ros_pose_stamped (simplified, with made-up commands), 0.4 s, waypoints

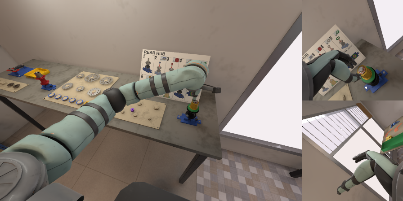R 346 -277 588, 96 27 9, 28 -96 -4, 81, tips 13 -10 103, 18 89 104, 3 90 105. L 540 -42 178, 0 -13 -99, -100 3 0, 26, tips 12 -20 105, 20 -59 105, 5 -59 106. Base. Head 18 41. Camera 110 24 548, 67 24 -70, 31 -95 -2
right_pose: {position: {x: 0.3455, y: -0.2767, z: 0.5882}, orientation: {x: -0.671, y: -0.078, z: -0.728, w: 0.118}}
right_gripper: {position: 0.0806}
right_thumb: {thumb_x: 0.0126, thumb_y: -0.0103, thumb_z: 0.1033}
right_index: {index_x: 0.0178, index_y: 0.0890, index_z: 0.1043}
right_middle: {middle_x: 0.0034, middle_y: 0.0896, middle_z: 0.1053}
left_pose: {position: {x: 0.5399, y: -0.0415, z: 0.1784}, orientation: {x: 0.694, y: -0.717, z: 0.048, w: 0.047}}
left_gripper: {position: 0.0264}
left_thumb: {thumb_x: 0.0123, thumb_y: -0.0199, thumb_z: 0.1046}
left_index: {index_x: 0.0199, index_y: -0.0589, index_z: 0.1052}
left_middle: {middle_x: 0.0055, middle_y: -0.0589, middle_z: 0.1056}
base: {forward: 0.0000, left: 0.0000, turn_left: 0.000}
head: {pan: 0.318, tilt: 0.712}

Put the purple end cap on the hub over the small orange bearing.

right_pose: {position: {x: 0.3456, y: -0.2747, z: 0.5883}, orientation: {x: -0.671, y: -0.078, z: -0.728, w: 0.117}}
left_pose: {position: {x: 0.5263, y: 0.1019, z: 0.1250}, orientation: {x: 0.708, y: -0.660, z: 0.186, w: 0.170}}
left_gripper: {position: 0.0474}
left_thumb: {thumb_x: 0.0123, thumb_y: -0.0092, thumb_z: 0.1046}
left_index: {index_x: 0.0199, index_y: -0.0695, index_z: 0.1052}
left_middle: {middle_x: 0.0055, middle_y: -0.0695, middle_z: 0.1055}
base: {forward: 0.0001, left: -0.0001, turn_left: 0.000}
